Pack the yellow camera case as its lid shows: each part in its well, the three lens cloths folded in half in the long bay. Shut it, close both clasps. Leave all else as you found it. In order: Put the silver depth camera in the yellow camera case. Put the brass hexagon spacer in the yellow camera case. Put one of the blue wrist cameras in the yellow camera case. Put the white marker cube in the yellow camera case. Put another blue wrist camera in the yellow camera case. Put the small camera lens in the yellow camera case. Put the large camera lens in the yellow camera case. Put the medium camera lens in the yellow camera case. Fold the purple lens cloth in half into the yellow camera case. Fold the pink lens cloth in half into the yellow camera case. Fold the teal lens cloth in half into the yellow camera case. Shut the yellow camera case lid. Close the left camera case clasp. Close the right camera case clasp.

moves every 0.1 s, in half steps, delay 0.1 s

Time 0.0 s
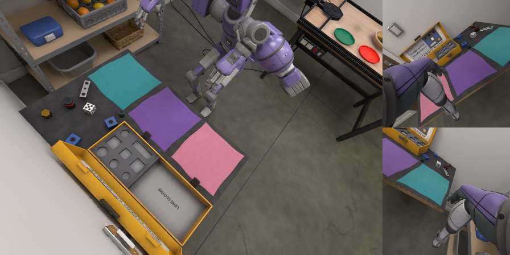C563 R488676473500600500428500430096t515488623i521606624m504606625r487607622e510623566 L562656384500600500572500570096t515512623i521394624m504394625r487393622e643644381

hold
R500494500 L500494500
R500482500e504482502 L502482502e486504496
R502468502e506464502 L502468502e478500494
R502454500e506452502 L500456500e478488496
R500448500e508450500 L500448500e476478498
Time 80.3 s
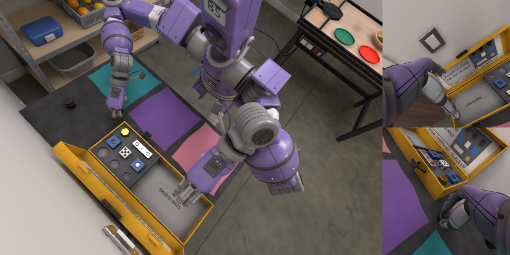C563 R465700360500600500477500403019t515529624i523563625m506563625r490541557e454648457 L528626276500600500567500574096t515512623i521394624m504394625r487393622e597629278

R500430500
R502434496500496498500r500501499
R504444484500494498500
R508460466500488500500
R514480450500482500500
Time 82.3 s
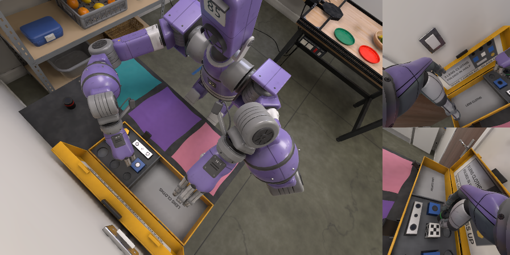C563 R480682302501600500547500412019t515529624i523563625m506563625r490543555e453657391 L528626276500600500567500574096t515512623i521394624m504394625r487393622e597629278

R502516434498486502500
R500524444498490500500
R500534460498492500500
R500538476
R500534490
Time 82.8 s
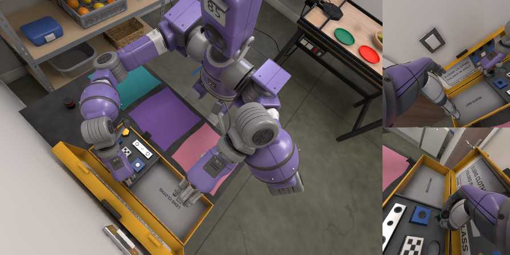C563 R481689289501600500556500417019t515529624i523563625m506563625r490543555e459658379 L528626276500600500567500574096t515512623i521394624m504394625r487393622e597629278

R498522498500500500500
hold
hold
hold
R500500502
R500502502
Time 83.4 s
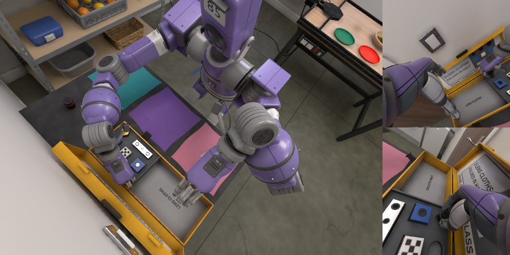C563 R480692289501600500556500417019t515529624i523563625m506563625r490543555e460659379 L528626276500600500567500574096t515512623i521394624m504394625r487393622e597629278

R500504502
R500506500
R500506500
R500506500
R500504500
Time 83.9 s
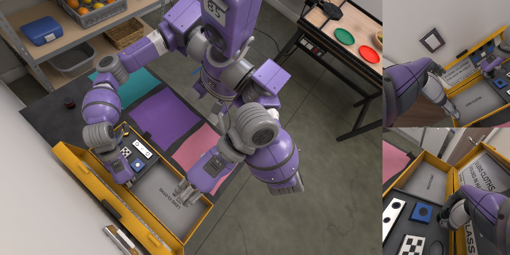C563 R480694289501600500556500417019t515529624i523563625m506563625r490543555e460660379 L528626276500600500567500574096t515512623i521394624m504394625r487393622e597629278

R500504500
R500506500
R500506500
R500506500
R502506500
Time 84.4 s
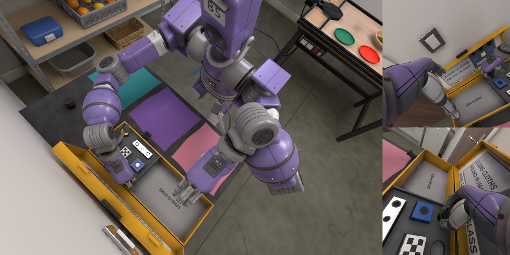C563 R480695289501600500556500417019t515529624i523563625m506563625r490543555e460661380 L528626276500600500567500574096t515512623i521394624m504394625r487393622e597629278

R502506500
R500504500
R500506500
R500506500
R500508500
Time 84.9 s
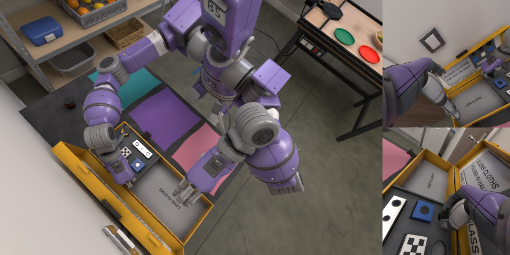C563 R480696289501600500556499417019t515529624i523563625m506563625r490543555e460661380 L528626276500600500567500574096t515512623i521394624m504394625r487393622e597629278

R500500500
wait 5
Rt501507499i500497499m500497499
Rt500501500i500500501m500499500
Rt500499500i500501500m500501500
Rt500499500i500502500m500502500
Rt500498500i500502500m500502500
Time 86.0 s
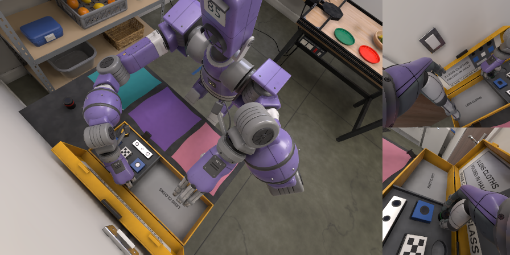C563 R480696289501600500556500417022t515527624i524564626m506564625r490543555e460661380 L528626276500600500567500574096t515512623i521394624m504394625r487393622e597629278

Rt500497500i500503500m500503500
Rt500495500i500506500m500505500r500499504
Rt500496500m500505500r500499505
Rr500499505
Rr500499506
Rr500499505
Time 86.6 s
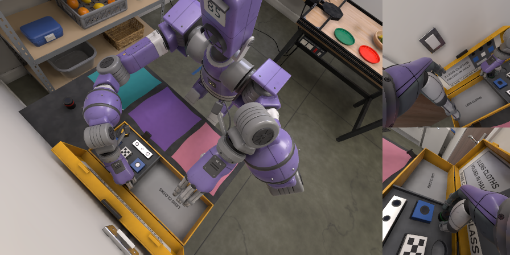C563 R480696289501600500556500417033t515522624i524571626m506571625r490542560e460661380 L528626276500600500567500574096t515512623i521394624m504394625r487393622e597629278

Rr500499504
hold
hold
R500488500r500500501
R500474500
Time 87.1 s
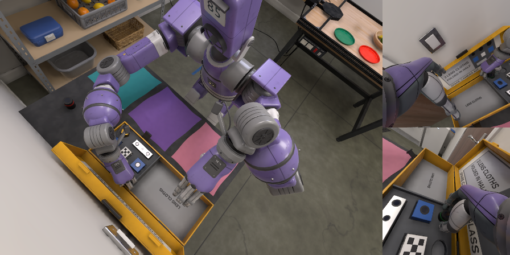C563 R480696289501600500556500417034t515522624i524571626m506571625r490540565e460661380 L528626276500600500567500574096t515512623i521394624m504394625r487393622e597629278

R498460506
R492452514500502500500
R482458528500504500500
R474470542500506500500
R466482554500508500500
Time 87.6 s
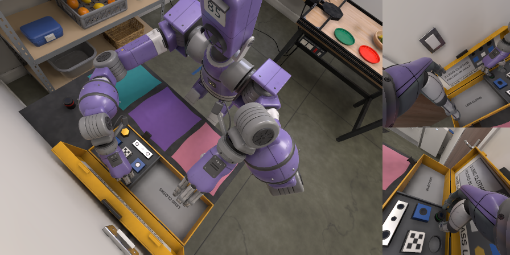C563 R477685295500600500553499415034t515522624i524571626m506571625r490540566e456657384 L528626276500600500567500574096t515512623i521394624m504394625r487393622e597629278

R462488560500510500500t500497500i500503500m500503500
R462492562502510500500t500492500i500509500m500509500
R462492562502510500500
R458492560500510500500e478492564
R456494560500508500500
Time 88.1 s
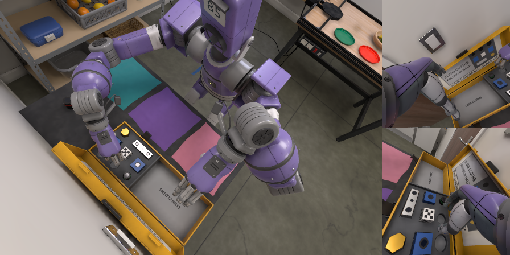C563 R468683309500600500546500411049t514515624i524579626m506579625r490540566e451658397 L528626276500600500567500574096t515512623i521394624m504394625r487393622e597629278

R452496556500508500500
R450500554502508500500
R448502552502510500500
R448502552500510500500
R446502552500508500500
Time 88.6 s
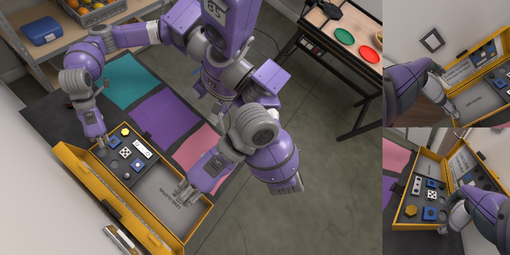C563 R453682326500600500537500407051t514514624i524580626m506580625r490540566e447656417 L528626276500600500567500574096t515512623i521394624m504394625r487393622e597629278

R446504552500508500500
R446504552502510500500
R446502552502510500500
R446502554500508500500e502486550
R448502552500508500500e502484546
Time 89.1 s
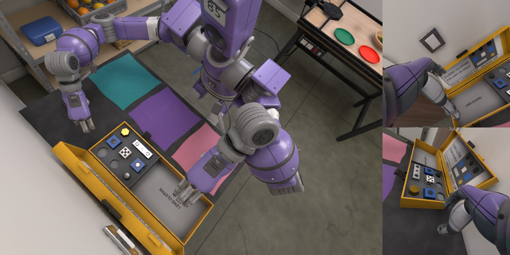C563 R438683339500600500530500405051t514514624i524580626m506580625r490540566e447654430 L528626276500600500567500574096t515512623i521394624m504394625r487393622e597629278

R446504552500510500500
R446504550500510500500
R446502552500508500500
R448502552500508500500
R448502552502508500500
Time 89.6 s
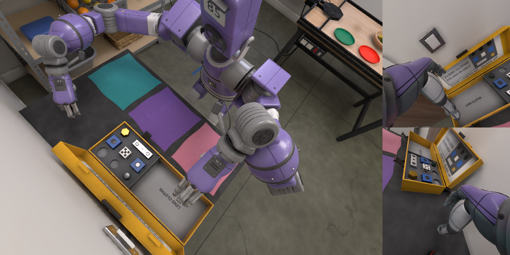C563 R424683353500600499522499402051t514514624i524580626m506580625r490540566e448652440 L528626276500600500567500574096t515512623i521394624m504394625r487393622e597629278

R448504552502508500500
R450514548500508500500
R456526542500506502500
R468538532500504502500
R480546520
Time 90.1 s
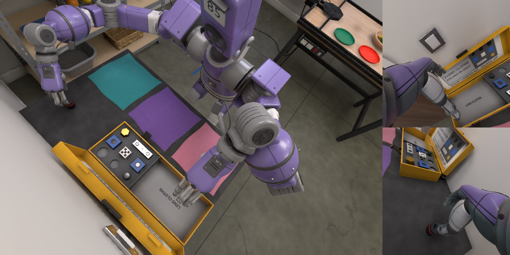C563 R412689365500600500516500401051t514514624i524580626m506580625r490540566e449651446 L528626276500600500567500574096t515512623i521394624m504394625r487393622e597629278

R490542510
R496532502
R500518500
hold
hold
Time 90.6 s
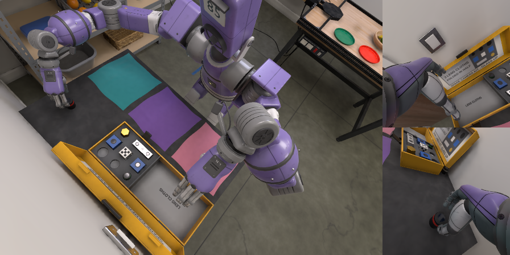C563 R410696367500600500516500401051t514514624i524580626m506580625r490540566e450653446 L528626276500600500567500574096t515512623i521394624m504394625r487393622e597629278

hold
R500504500
R500506498
R500512498e498498498
R500516498e498496498
R500518498500500498500e500502496
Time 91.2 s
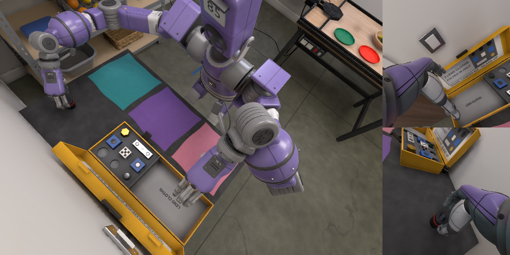C563 R410698366500600500516500401051t514514624i524580626m506580625r490540566e450653446 L528626276500600500567500574096t515512623i521394624m504394625r487393622e597629278

R500518498
R500520498
R500518500
R500514500
R500508500
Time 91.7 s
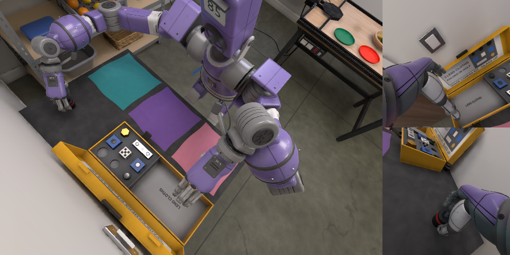C563 R410703366501600500516500401051t514514624i524580626m506580625r490540566e450655445 L528626276500600500567500574096t515512623i521394624m504394625r487393622e597629278

hold
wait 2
Rt501507500i500495500m500495500
hold
Ri500495500
Rt500499500i500494500m500496500
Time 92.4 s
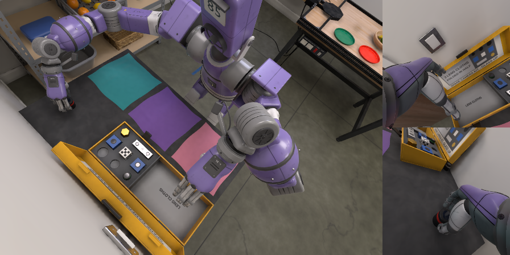C563 R411703366500600500516500401041t515519624i524576626m506576625r490540566e450655445 L528626276500600500567500574096t515512623i521394624m504394625r487393622e597629278

Ri500494500m500496500
Ri500494500m500496500
Ri500494500m500496500
Ri500499500m500496500
Rm500496500
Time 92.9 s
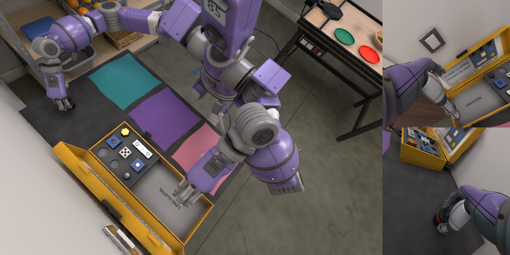C563 R411703366501600500516500401036t515518624i524568626m506570625r490540566e450655445 L528626276500600500567500574096t515512623i521394624m504394625r487393622e597629278

Rm500496500
Rm500496500
Rt500502500i500498500m501500500
Rt500509499i499495499m500498499r500500499
Rt501512498i499494498m500497498r500500497
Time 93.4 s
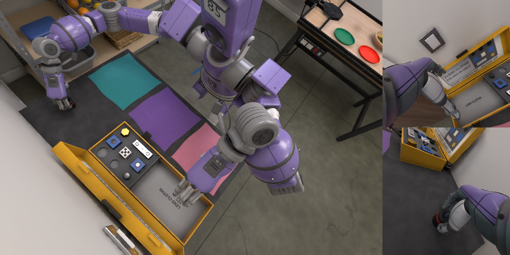C563 R411703366500600500516500401035t515517624i524568626m506567625r490540566e450655445 L528626276500600500567500574096t515512623i521394624m504394625r487393622e597629278

Rt501510499
Rt501510499i500495499m500496499r500500497
Rt501512498i500494499m500495499r500500497
hold
Rt501514498i499491498m500493498r500500497
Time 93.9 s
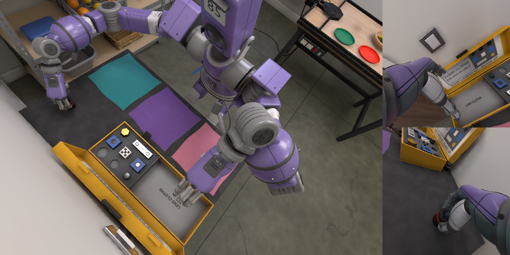C563 R411703366500600500516500401032t515520624i524567625m506567625r490541562e450655445 L528626276500600500567500574096t515512623i521394624m504394625r487393622e597629278

R500496500t501514497r500500497
R502484498m500492497
R504468496t501515497r500501497
R506454494
R510448488t501517497
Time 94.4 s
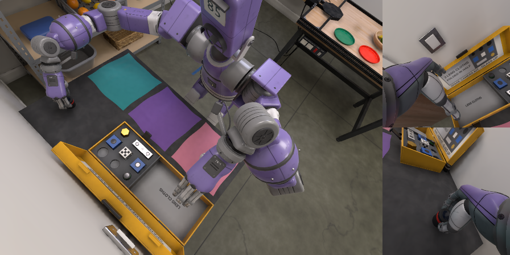C563 R411699365501600500516500401031t515520624i524566625m507566625r490541557e450653446 L528626276500600500567500574096t515512623i521394624m504394625r487393622e597629278

R518452480502498500500t502519496i498491497m499492497r500501499
R526464470500494500500
R536476458500492500500r500502499
R540484452500490500500
R544486450500490500500
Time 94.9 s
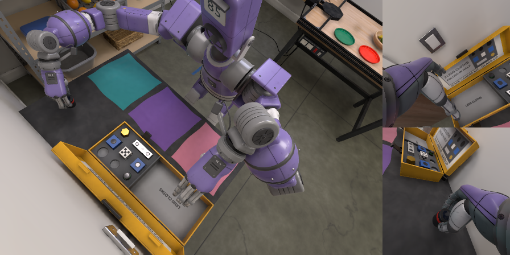C563 R418689358500600500520500402031t515520624i524566625m506566625r490543556e448653441 L528626276500600500567500574096t515512623i521394624m504394625r487393622e597629278

R544488452500490500500
R542488452500490500500
R542488452500490500500
R542488452500490500500e494500466
R542486452500490500500
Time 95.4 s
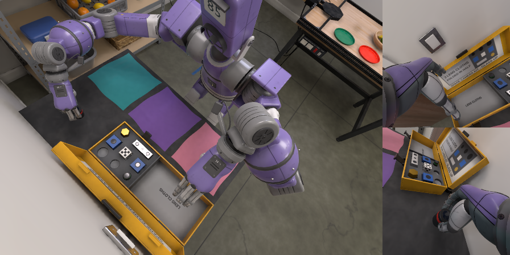C563 R429686345500600501529501404031t515520624i524566625m506566625r490544555e447654432 L528626276500600500567500574096t515512623i521394624m504394625r487393622e597629278

R544486452500490500500
R542488452498490500500
R542488450498490500500
R540492450500492500500
R540496448500494500500
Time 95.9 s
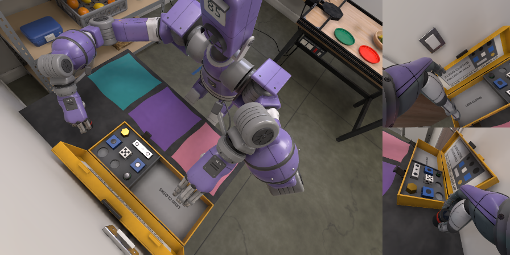C563 R441683332500600500538500407031t515520624i524566625m506566625r490544555e446655420 L528626276500600500567500574096t515512623i521394624m504394625r487393622e597629278

R538498446500494500500
R538500446500494500500
R536500446500494500500
R536502446498494500500e506496452
R530510454498496500500
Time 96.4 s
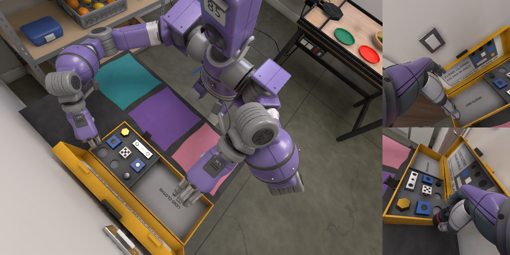C563 R451683317500600501543501410031t515520624i524566625m506566625r490544555e448656406 L528626276500600500567500574096t515512623i521394624m504394625r487393622e597629278

R518524468500498500500
R508532482
R504530492
R500520498
R500508500
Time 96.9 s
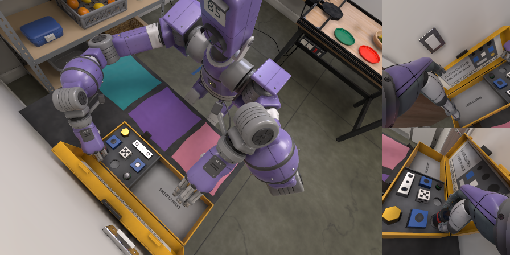C563 R455689311500600501544501410031t515520624i524566625m506566625r490544555e449658402 L528626276500600500567500574096t515512623i521394624m504394625r487393622e597629278

hold
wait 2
R500500500
R500502500
R500504500
R500504500
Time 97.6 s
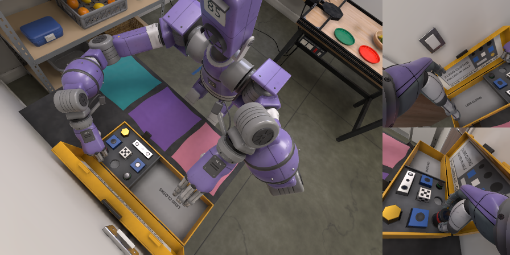C563 R455690311500600500544500410031t515520624i524566625m506566625r490544555e450659402 L528626276500600500567500574096t515512623i521394624m504394625r487393622e597629278

R500506500
R500506500
R500506500
R500504500
R500504500
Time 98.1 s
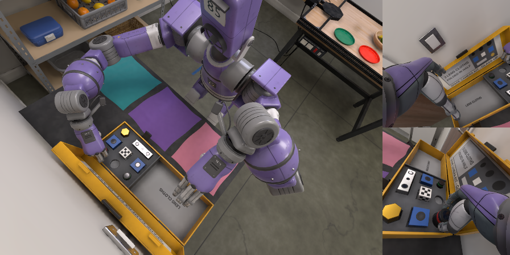C563 R455692311500600500544500410031t515520624i524566625m506566625r490544555e450660402 L528626276500600500567500574096t515512623i521394624m504394625r487393622e597629278

R500504500
R500506500
R500506500
R502506500
R500506500
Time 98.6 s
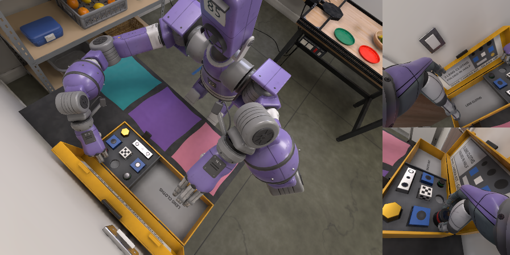C563 R455693311500600500544500410031t515520624i524566625m506566625r490544555e450660402 L528626276500600500567500574096t515512623i521394624m504394625r487393622e597629278

R500500500
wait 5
Rt502517497i499492499m500493498
Rt501508499i500497499m500497499
Rt500499500i500500499m500501500
Rt500499500i500501500
Rt500498500i500502500m500502500
Rt500498500i500502500m500502500
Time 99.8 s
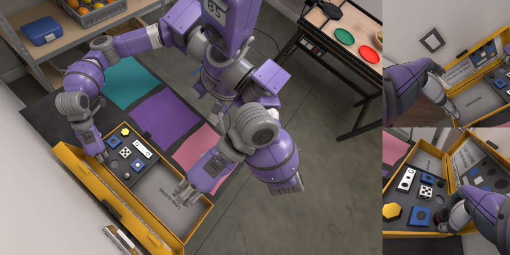C563 R455693311500600500544500410035t515518625i524568625m506567625r490544555e450660402 L528626276500600500567500574096t515512623i521394624m504394625r487393622e597629278

Rt500496500i500504500m500504500
Rt500494500i500510500m500510500r500498504
Rt500497500m500510500r500499505
Rr500499505
Rt500501500r500499506
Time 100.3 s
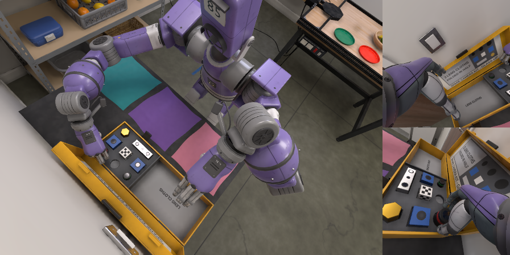C563 R455693311500600500544500410050t515513625i524578625m506578625r490542559e450660402 L528626276500600500567500574096t515512623i521394624m504394625r487393622e597629278

Ri500501500
Rr500498504
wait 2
Rr500500501
Lr500504501
Li501500500m501500500r500524499
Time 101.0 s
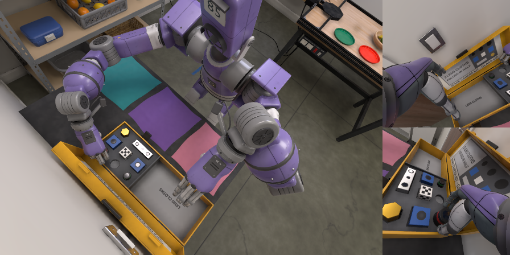C563 R455693311500600500544500410050t515514625i524579625m506579625r490540566e450660402 L528626276500600500567500574096t515512623i521394624m504394625r487393622e597629278

Li502500500m502500500r501558481
Li502500500r502560455
Lr503538450
Lr502511466
Lr501501485
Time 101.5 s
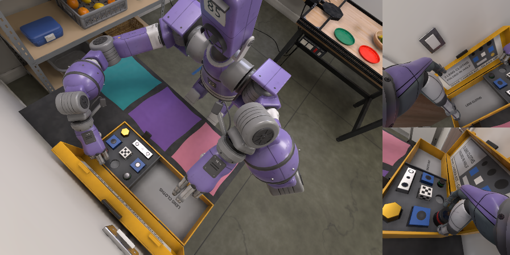C563 R455693311500600500544500410050t515514625i524579625m506579625r490540566e450660402 L528626276500600500567500574096t515512623i523394624m506394625r489460582e597629278

hold
R500498500 L498500500t500496501i501507501m500504500r500499497
R500494500 L494500498498500502500t500491501i501513501m500509500
R500486500 L488500496496502504500t500489501i500514501m500512500e510496500
R502476502 L480502496494502506500t500487500i500512500m500512500e516488500
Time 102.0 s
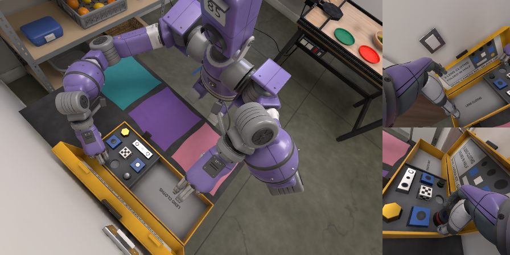C563 R455692311500600500544500410050t515514625i524579625m506579625r490540566e450660402 L527626276499600499567502574089t515506624i524405626m506400625r490460566e597628278

R500470504 L474502494492502508500t500488500i500511500m500512500e514486500
R496472506500498500500 L470504494490504510500t500487500i500511500m500512500e510494500
R492476510498498500500 L468504492490504512500t500486500i500511500m500512500e506500500
R490482514498498500500 L468504492490504512500t500488500i500512500m500512500
R486484516498496502500t500504500i500497500m500497500 L470502494490504510500t500490500i500512500m500512500
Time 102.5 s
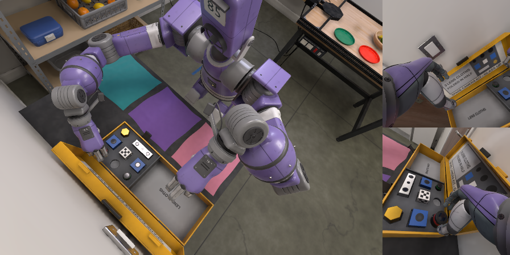C563 R454685313500600500545500411050t515514625i524579625m506579625r490540566e449657404 L520627274491599491568513572050t515486624i524422626m506419625r490459566e599627278

R482488518498494502500i500498500m500499500 L468504494490504510500t500491500i500513500m500512500
R480492522498494500500t500501500i500499500 L468504492490504512500t500491500m500512500
R478496526496496500500t500502500i500499500m500499500 L468504492490504512500t500490500i500506500m500510500
R476498526496496502500t501509499i499496500m500496500r500500498 L468504492490504510500t500491500i500504500m500505500
R476498528496494502500t500501500i500499500m500498500r499500500 L468504494490502510500t500496500m500503500
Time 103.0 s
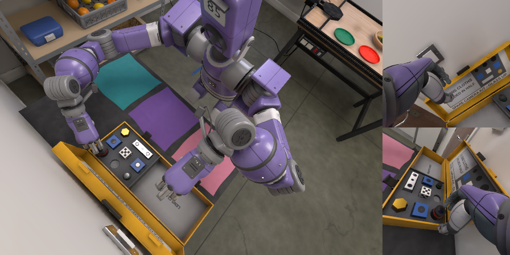C563 R449683318499600497549498413045t515517625i524577625m506577625r490540566e447656409 L511627271481597482569526567020t515472624i524437626m506437626r490459566e597630278

R476498528496494502500r500500501 L468504492490502512500
R476498526498494500500i500501500r500500501 L468504492490504512500t500496499i499503499m500504499r500500499
R476498526498494500500 L468504492490504510500t500498500i500500499m501501500r500501500
R474498524496494502500 L470504492490504510500i500499500
R472500522496494502500 L468506492490504512500m500499500
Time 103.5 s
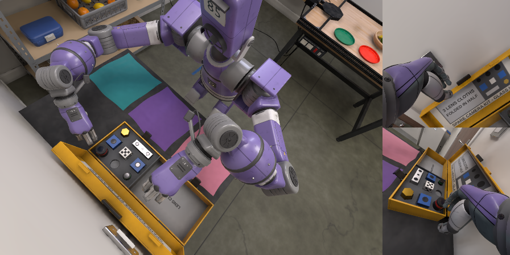C563 R442682325498600493554496416043t515518625i523576625m506576625r490540566e447656415 L502628269471592474568538562012t515467624i523441625m506440625r490460566e594633278

R472502516496492502500 L470508494490504512500
R472504510496492502500 L472508494492502512500
R472504506496494504500 L474510494494500512500r500499500
R470506502494494504500 L474512492494500512500
R470506498494492504500 L476512494494500514500
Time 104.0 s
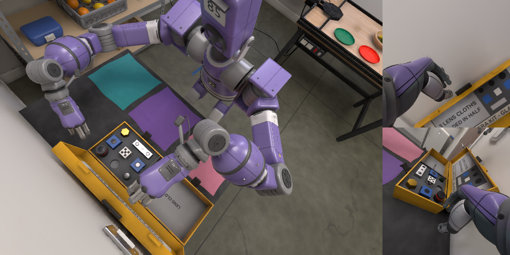C563 R434683328496599489559494420043t515518625i523576625m506576625r490540566e447656415 L494630267461586468564550558013t515467624i524439626m506439625r490460566e592638278

R468508494494492504500 L476514494496500514500
R466508492494492504500 L478518496498500516500
R468508492494492504500 L480518496498500516500
R468508492494492504500 L482518494498500514500e502520502
R468508492494494504500 L482518496500500514500e502516502
